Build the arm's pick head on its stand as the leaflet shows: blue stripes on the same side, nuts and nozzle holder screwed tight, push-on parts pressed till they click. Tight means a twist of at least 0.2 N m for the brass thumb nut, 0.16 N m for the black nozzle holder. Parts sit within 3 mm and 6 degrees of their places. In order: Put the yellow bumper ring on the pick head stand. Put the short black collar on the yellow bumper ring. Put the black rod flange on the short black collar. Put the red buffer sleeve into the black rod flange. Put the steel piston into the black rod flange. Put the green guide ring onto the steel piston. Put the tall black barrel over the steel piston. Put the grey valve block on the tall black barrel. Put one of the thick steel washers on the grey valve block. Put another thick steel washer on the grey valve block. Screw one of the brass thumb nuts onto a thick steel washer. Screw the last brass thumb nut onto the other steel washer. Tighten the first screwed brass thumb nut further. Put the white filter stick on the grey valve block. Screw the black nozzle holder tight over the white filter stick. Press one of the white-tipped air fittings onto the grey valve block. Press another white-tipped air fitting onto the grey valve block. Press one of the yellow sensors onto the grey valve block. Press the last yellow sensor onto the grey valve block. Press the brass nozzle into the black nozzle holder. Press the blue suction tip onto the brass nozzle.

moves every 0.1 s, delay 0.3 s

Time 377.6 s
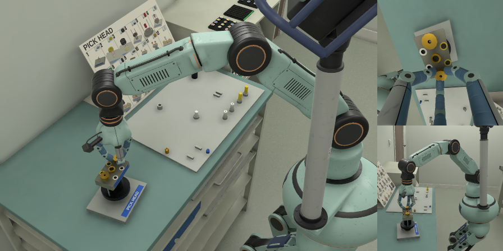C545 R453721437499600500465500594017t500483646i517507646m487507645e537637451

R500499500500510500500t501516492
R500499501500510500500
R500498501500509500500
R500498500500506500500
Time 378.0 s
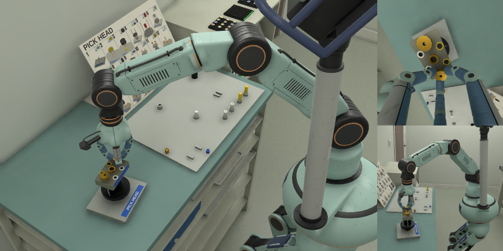C545 R452721437499600500476500597017t500484645i517507646m487508645e537637451

hold
Rt501516492m516487489
R500499501t501516492
Rt501516492i472495485
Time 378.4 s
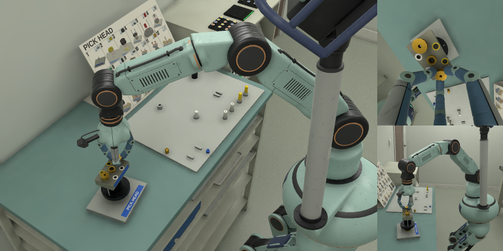C545 R452721437499600500488500599017t500484646i517507646m487508645e537637451

Rt501516492
Rt501516492
R500498500500504500500t501516492
R500498500500508500500t501516492
R500499501500510500500t502516492
R500499501500510500500t502516492
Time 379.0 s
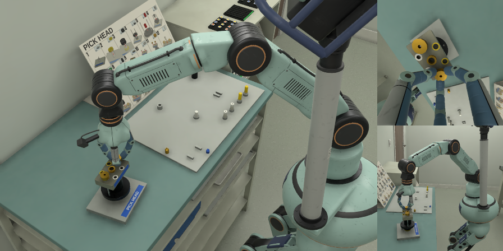C545 R452721437499600500490500599017t500484646i517507646m487508645e537637451

R500499501500511500500t502516492
R500498500500510500500t502516492i472496485
R500498500500510500500t502516492
R500499501500510500500t502516492
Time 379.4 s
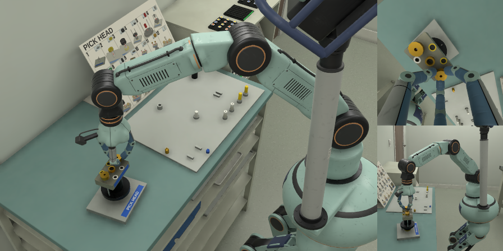C545 R452721437499600500504500600017t500484646i517507646m487508645e537637451

Rt502515492
Rt502515492
Rt502515492i472496484
Rt502515492
